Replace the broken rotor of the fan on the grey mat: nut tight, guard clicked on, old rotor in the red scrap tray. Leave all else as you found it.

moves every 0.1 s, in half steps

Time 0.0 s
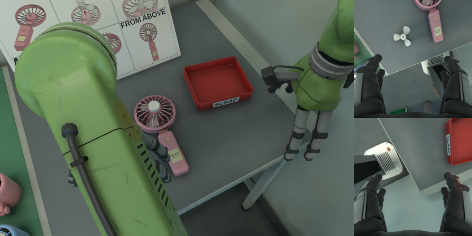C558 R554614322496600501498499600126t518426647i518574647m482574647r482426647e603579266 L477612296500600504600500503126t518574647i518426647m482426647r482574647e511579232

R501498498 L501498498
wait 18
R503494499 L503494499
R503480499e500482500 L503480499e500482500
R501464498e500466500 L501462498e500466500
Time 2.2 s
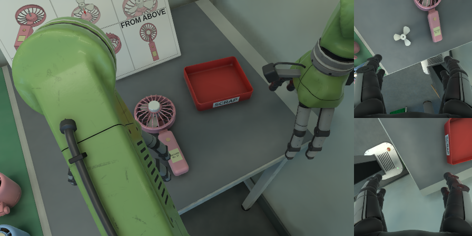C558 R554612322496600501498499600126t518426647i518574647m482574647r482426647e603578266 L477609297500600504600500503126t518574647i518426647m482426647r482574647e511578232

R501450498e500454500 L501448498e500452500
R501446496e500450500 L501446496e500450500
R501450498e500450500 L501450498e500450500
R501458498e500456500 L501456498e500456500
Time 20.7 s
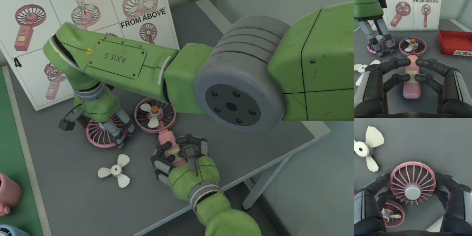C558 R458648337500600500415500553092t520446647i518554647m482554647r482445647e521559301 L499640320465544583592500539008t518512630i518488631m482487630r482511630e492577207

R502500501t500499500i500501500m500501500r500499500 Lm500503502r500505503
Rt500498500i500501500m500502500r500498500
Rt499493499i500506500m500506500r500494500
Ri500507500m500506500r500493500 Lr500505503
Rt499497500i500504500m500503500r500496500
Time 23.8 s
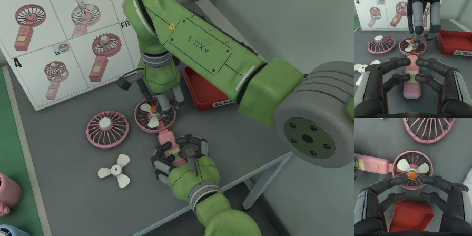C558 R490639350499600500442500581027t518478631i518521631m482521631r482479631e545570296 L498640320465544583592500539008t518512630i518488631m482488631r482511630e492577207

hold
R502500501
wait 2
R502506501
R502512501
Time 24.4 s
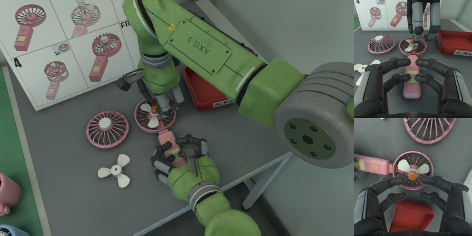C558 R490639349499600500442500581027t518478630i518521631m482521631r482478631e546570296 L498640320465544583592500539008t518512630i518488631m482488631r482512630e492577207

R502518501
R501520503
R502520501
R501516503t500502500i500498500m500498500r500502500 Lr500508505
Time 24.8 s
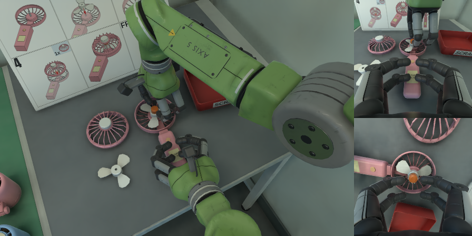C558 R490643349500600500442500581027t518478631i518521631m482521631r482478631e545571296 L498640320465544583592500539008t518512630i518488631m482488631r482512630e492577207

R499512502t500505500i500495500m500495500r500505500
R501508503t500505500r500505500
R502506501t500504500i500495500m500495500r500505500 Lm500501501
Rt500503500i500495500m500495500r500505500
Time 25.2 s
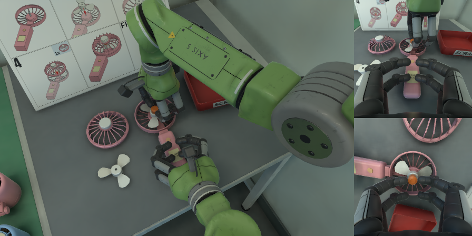C558 R490644349499600500442500581017t518483631i518516631m482516631r482484631e545571296 L498640320465544583592500539008t518512630i518488631m482488631r482512630e492577207

Ri500495500m500495500r500505500
Rt501500500i500500499m500495500r500505500
Rt500498500i500501500m500495500r500505500
Rm500495500r500505500 Lr500509505
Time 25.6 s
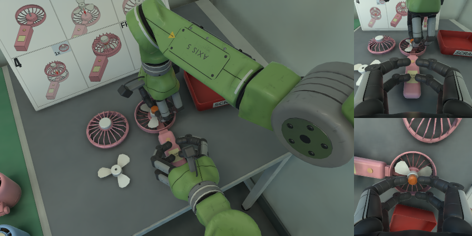C558 R490644349499600500442500581017t519483631i518516631m482510631r482489631e545571296 L498640320465544583592500539008t518512630i518488631m482488631r482512630e492577207

Rm500495500r500505500
Rm500495500r500505500
Rt500504499i500496498m500497498r500503498
Rt500510495i500487493m500490492r500511492
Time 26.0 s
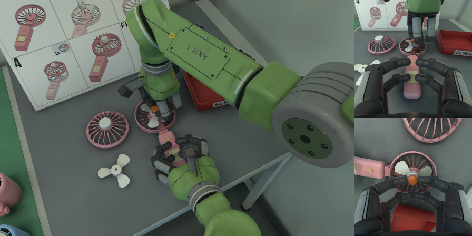C558 R490644349499600500442500581015t518484630i518515631m482506630r482493631e545571296 L498640320465544583592500539008t518512630i518488631m482488631r482512630e492577207

R502500501500496500500t500515492i500479487m500482486r500518486
R498500506500460500500t500515491i500477485m500480484r500520484
R491500510500412500500t500515491i500476484m500479484r500521484
R486500512500382500500t500515491m500479485r500521485
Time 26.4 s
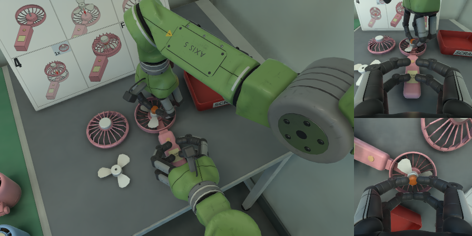C558 R489644350500600500415500553012t518487630i518514630m482505629r482495629e544570297 L498640320465544583592500539008t518512630i518488631m482488631r482512630e492577207

R484500510500374500500
R481500507500374500500
R480498502500374500500
R482498499500374500500
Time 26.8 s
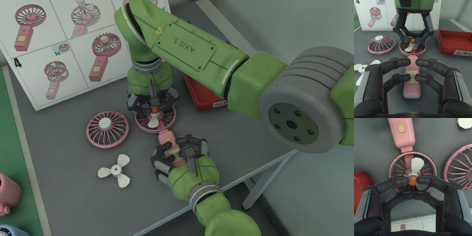C558 R485644351501600500406500466011t518486630i518514630m482505629r482495629e541568300 L498640320465544583592500539008t518512630i518488631m482488631r482512630e492577207

R483500495500374500500
R484498491500374500500
R487498488499374502500
R490498484499374502500
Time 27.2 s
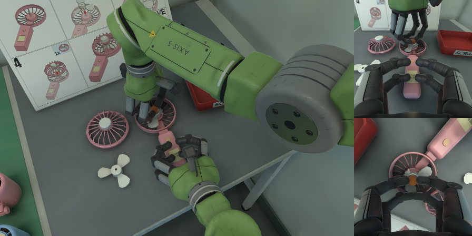C558 R483644348500600500467500406011t518487630i518514630m482505629r482495629e539567299 L498640320465544583592500539008t518512630i518488631m482488631r482512630e492577207

R493498483500374500500
R497500482500374500500
R501498482500374500500 Lr500510506
R505498483500374500500
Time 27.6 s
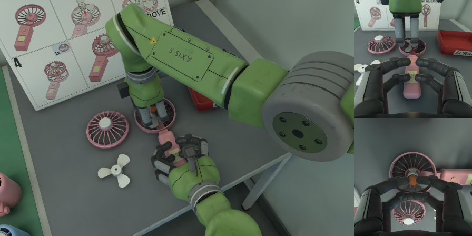C558 R483644345500600501554500416011t518486630i518514630m482505629r482495629e541567296 L498640320465544583592500539008t518512630i518488631m482488631r482512630e492577207

R509500484500374500500
R514498488498374499500
R518498491498374499500e514492490 Le503506505
R519500493500374500500e516492490
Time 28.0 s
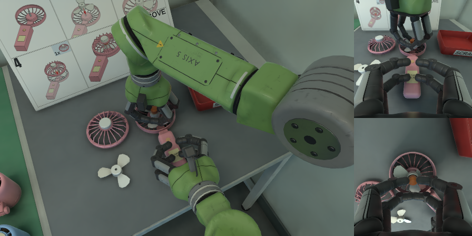C558 R486644343500600501599500489011t518487630i518514630m482505629r482495629e543567294 L498640320465544583592500539008t518512630i518488631m482488631r482512630e492577207

R520500498500374500500
R520500502500374500500
R519500506500374500500t501513491i499479487m500482487r500518487
R518498510500374500500t500506497i500490496m500492496r500508496
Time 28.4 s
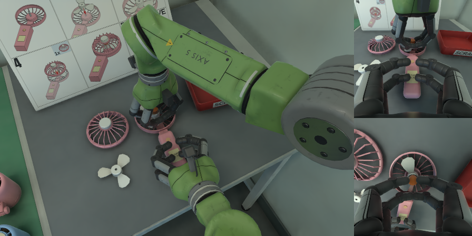C558 R489644344499600501571500571011t518487630i518514630m482505629r482495629e546565293 L498640320465544583592500539008t518512630i518488631m482488631r482512630e492577207

R515498513498378499500t500499500i500499500m500499500r500501500
R510500509498414499500i500501500m500501500r500499500
R505502506500462500500t500498499i500501499m500501499r500499499
Rt500498499i500501499m500502499r500498499
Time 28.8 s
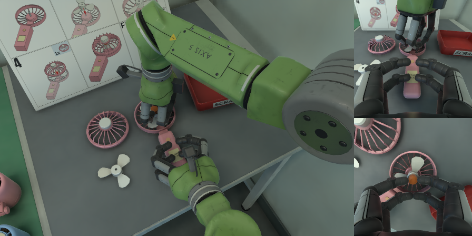C558 R491644345500600500528500596016t518484630i518516631m482507630r482493630e546564294 L498640320465544583592500539008t518512630i518488631m482488631r482512631e492577207

Rt500496500i500503500m500504500r500496500
R502500501500500500500t500491501i500510500m500514501r500487501
Rt500494501r500487501
Rt500498501i500505500m500510501
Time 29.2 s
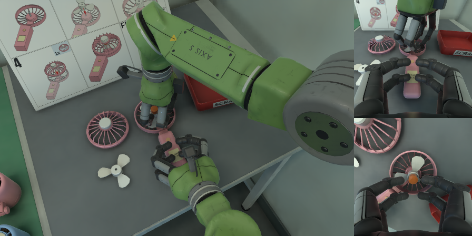C558 R491644345500600500528500596032t518477631i518525631m482518630r482481631e546564294 L498640320465544583592500539008t518512630i518488631m482488631r482512631e492577207

R500500500500508500500t500501500i500499500m500505500
R497500495500548500500i500497500
R495502490500594500500m500501500
R491502489500620500500
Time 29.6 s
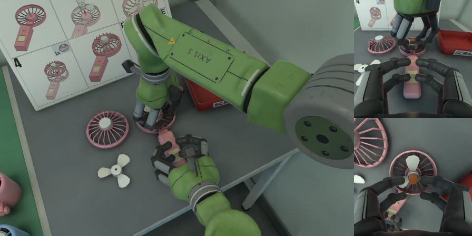C558 R490644344500600501566500575028t518478631i518522631m482522630r482478631e546565294 L498640320465544583592500539008t518512630i518488631m482488631r482512631e492577207

R486500490499624502500
R483500493499624502500
R482502497500624500500
R483500501500624500500
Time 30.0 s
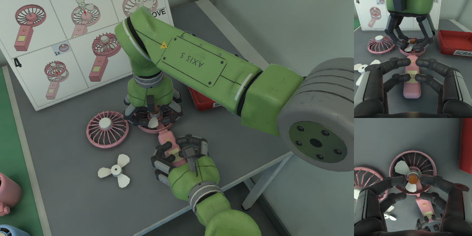C558 R486644342500600501600500496028t518478631i518522631m482522630r482478631e545566293 L498640320465544583592500539008t518512630i518488631m482488631r482512631e492577207

R484500505500624500500
R482500509500626500500 Lr500510506
R486502512500626500500
R489502515500624500500
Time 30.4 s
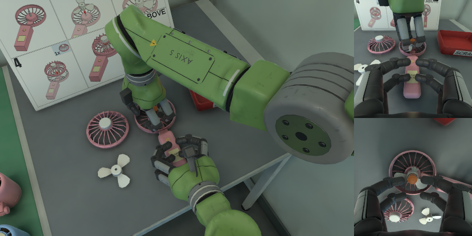C558 R483644344501600501560500420028t518478631i518522631m482522630r482478631e541566296 L498640320465544583592500539008t518512630i518488631m482488631r482512631e492577207

R494500519499624502500
R498500520499624502500
R502500521500626500500
R504500520500624500500
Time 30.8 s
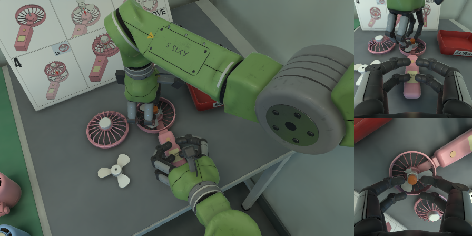C558 R482644348501600500476500403028t518478631i518522631m482522630r482478631e539566298 L498640320465544583592500539008t518512630i518488631m482488631r482512631e492577207

R509500519500624500500
R512502516500624500500
R514500515500624500500t500503500i500497500m500497500r500503500
R518500510500624500500t500505500i500495500m500495500r500505500
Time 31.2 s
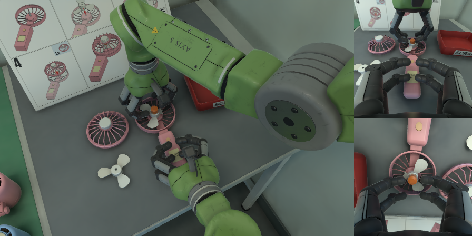C558 R484644351500600500410500457025t518480631i518521631m482520630r482480631e540567300 L498640320465544583592500539008t518512630i518488631m482488631r482512631e492577207

R521500506500626500500i500495500r500505500 Lr500511506
R522502503500624500500t500503500i500495500m500495500r500505500
R521502500500624500500t500502500i500495500m500495500r500505500
R519502493500624500500t500503500i500495500m500495500r500505500
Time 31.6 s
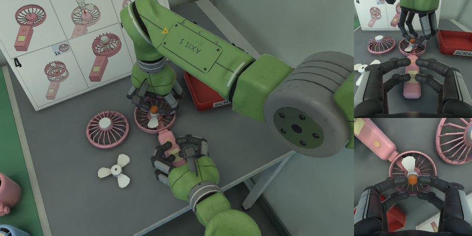C558 R488644351500600499410500543016t518484631i518516631m482514631r482486631e542569299 L498640320465544583592500539008t518512630i518488631m482488631r482512631e492577207

R518502491500616500500t500503500i500499500m500495500r500505500
R511502493500576500500t500499500i500500499m500495500r500505500
Rm500495500r500505500
R502500501500506500500m500495500r500505500
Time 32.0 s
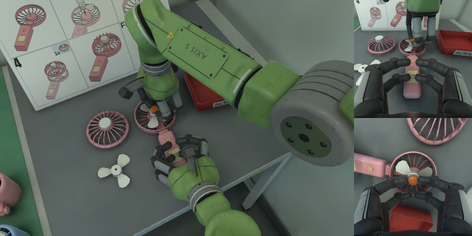C558 R490644349500600500437500578017t518483631i518516631m482509631r482491631e545571297 L498640320465544583592500539008t518512630i518488631m482488631r482512631e492577207

Rm500495500r500505500
Rt500504499i500496498m500497498r500503498
Rt500508496i500490495m500492494r500508494
R501502503499494502500t500510495i500485492m500488491r500512491
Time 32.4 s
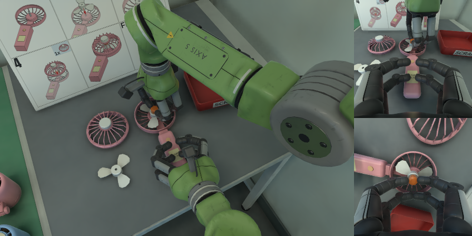C558 R490644349500600500437500578013t518486630i518515630m482506629r482494630e545571297 L498640320465544583592500539008t518512630i518488631m482488631r482512631e492577207

R498502508499454502500
R492500512500408500500t501510495i500484492m500487492r500513492
R488500511500380500500i500484491m500487492r500513492
R485500508500374500500t500511494i500483490m500486491r500514491
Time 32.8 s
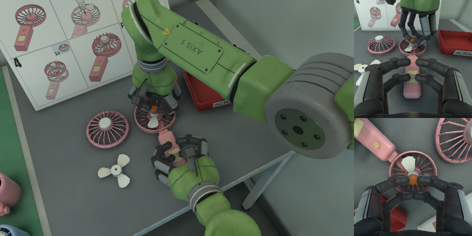C558 R488644351500600500406500535012t519487630i518515630m482505629r482495629e543569298 L498640320465544583592500539008t518512630i518488631m482488631r482512631e492577207

R482500503500374500500
R484500499500374500500
R484500497500374500500
R485500493500374500500
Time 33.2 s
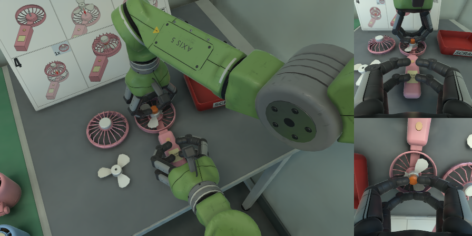C558 R484644350500600500420500440012t518487630i518515630m482505629r482495629e540567300 L498640320465544583592500539008t518512630i518488631m482488631r482512631e492577207

R488500490500374500500
R491500487500374500500
R494500486500374500500
R499500483500372500500
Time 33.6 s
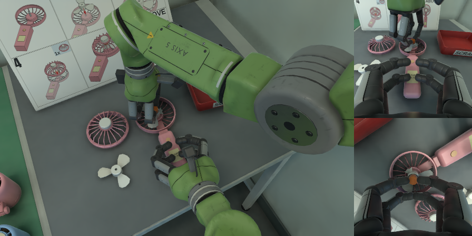C558 R482644347501600500497500400012t518487630i518515630m482505629r482495629e539567299 L498640320465544583592500539008t518512630i518488631m482488631r482512631e492577207

R503500484500374500500
R507500485500374500500
R510500486500374500500
R514500490500372500500
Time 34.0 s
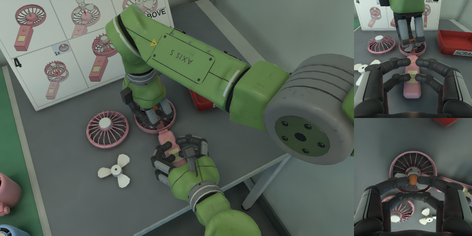C558 R484644344500600501576500435012t518487630i518515630m482505629r482495629e541567296 L498640320465544583592500539008t518512630i518488631m482488631r482512631e492577207

R517500493500374500500
R518500497500374500500
R519500500498374499500
R520500504498374499500
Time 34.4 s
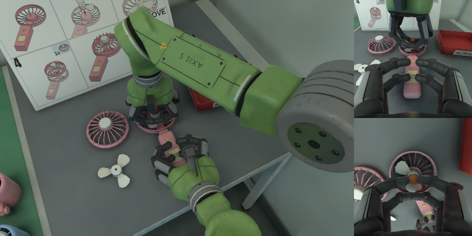C558 R487644342500600501598500519012t518487630i518515630m482505629r482495629e544567294 L498640320465544583592500539008t518512630i518488631m482488631r482512631e492577207

R519500508500374500500
R517500512500374500500t500508495i500485492m500489493r500512493
R514500515500374500500t500503499i500494498m500495498r500505498 Lr500510506
R510500516500380500500t500499500i500501500m500500501r500500501
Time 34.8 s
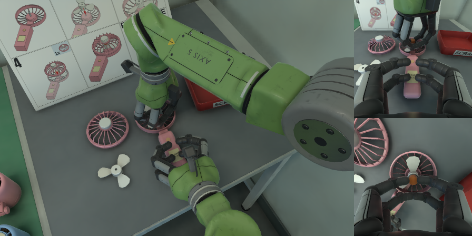C558 R490644345500600501546500589013t518486631i518515631m482506629r482494630e546566294 L499640320465544583592500539008t518512630i518488631m482488631r482512631e492577207

R507500513500418500500t500499500m500501500r500499500
R504500508498464499500t500498499i500502499m500502499r500498499
Rt500498500i500502500m500502499r500498499e497482503
Rt500495500i500505500m500506500r500494500e499484502 Lm500500501
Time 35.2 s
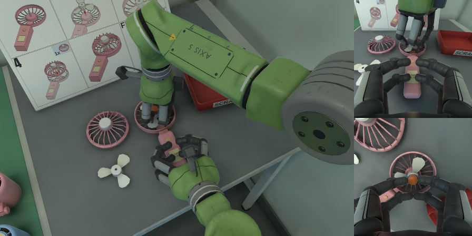C558 R491644346500600500522500598018t518484630i518518631m482508629r482492629e546565295 L498640320465544583592500539008t518512630i518488631m482488631r482512631e492577207

Rt500491500i500508500m500513501r500487501
Rt501494500i500505500m500512501r500488501
Rt501498500i500501500m500509501
Rr500496500
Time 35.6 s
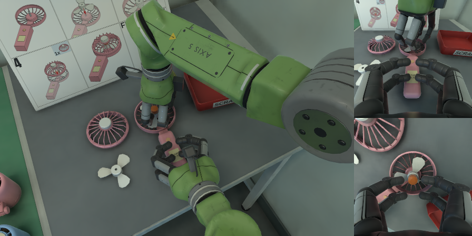C558 R491644346500600500522500598030t519477631i518523631m482520630r482480631e546564295 L499640320465544583592500539008t518512630i518488631m482488631r482512631e492577207

R500502500500506500500
R498502493500546500500
R495500488500592500500
R491500487500620500500
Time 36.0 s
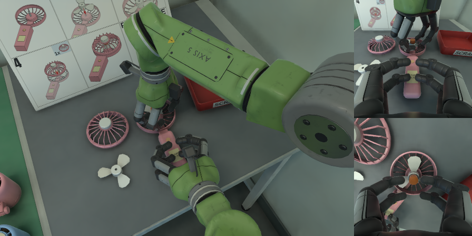C558 R490644344500600500560500580028t519478631i518522631m482521630r482479630e546565294 L499640320465544583592500539008t518512630i518488631m482488631r482512631e492577207

R489502488500626500500
R484502491500626500500
R483500495500626500500
R481500500500626500500
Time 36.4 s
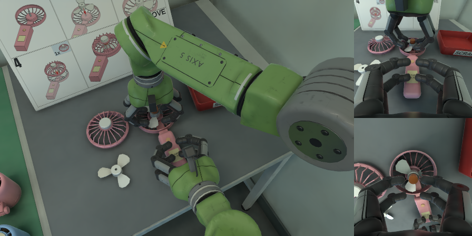C558 R487644342500600500600500502028t519478631i518522631m482521630r482479630e544566293 L499640320465544583592500539008t518512630i518488631m482488631r482512631e492577207

R482502505500626500500
R482500509500626500500
R486500512500626500500
R487500515502626501500
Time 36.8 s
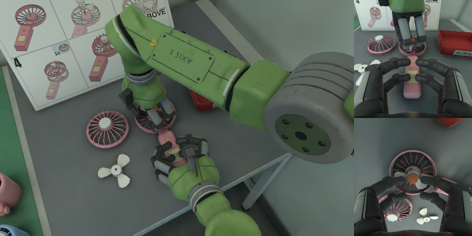C558 R483644344501600500564500423028t519478631i518522631m482521630r482479630e541566296 L499640320465544583592500539008t518512630i518488631m482488631r482512631e492577207

R490502518502626501500
R496500520500626500500
R500500521499626502500
R504500520499626502500
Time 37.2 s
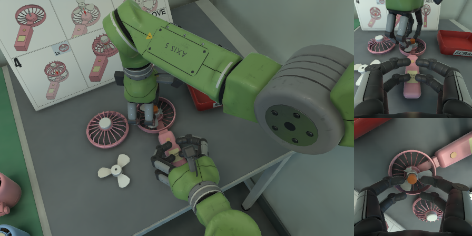C558 R482644347500600500480500402028t519478631i518522631m482521630r482479630e539566298 L499640320465544583592500539008t518512630i518488631m482488631r482512631e492577207

R509500519500626500500
R513500519500626500500
R516502515500626500500t500503500i500498500m500498500r500502500
R517500512500626500500t500506500i500495500m500495500r500505500
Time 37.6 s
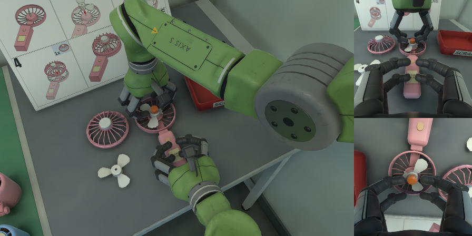C558 R484644351500600500411500454026t519479631i518521631m482521630r482479630e539567300 L499640320465544583592500539008t518512630i518488631m482488631r482512631e492577207

R519500508500626500500i500495500
R520502502500626500500t500504500i500495500m500495500r500505500
R521502498500626500500t500498500i500495500m500495500r500505500
R521500494500626500500i500495500m500495500r500505500
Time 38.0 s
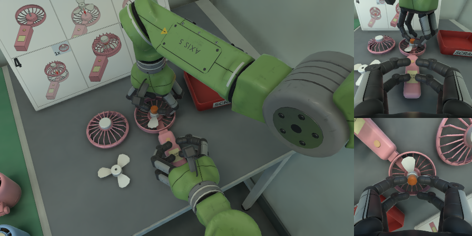C558 R488644351500600500409500541017t519482631i518515631m482514630r482485630e542569299 L499640320465544583592500539008t518512630i518488631m482488631r482512631e492577207

R518500491500622500500i500495500m500495500r500505500
R511502493500582500500i500500499m500495500r500505500
R505502497500534500500i500500499m500495500r500505500 Lr500511506
R504502501m500495500r500505500
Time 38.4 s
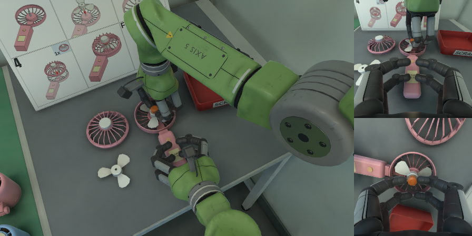C558 R490644349500600500438500579019t519481631i518515631m482509631r482491631e544571297 L499640320465544583592500539008t518512630i518488631m482488631r482512631e492577207

Rm500495500r500505500
Rt500504499i500497499m500498499r500502499
Rt500508497i500490495m500493495r500507495
Rt500512494i500485491m500488490r500512490
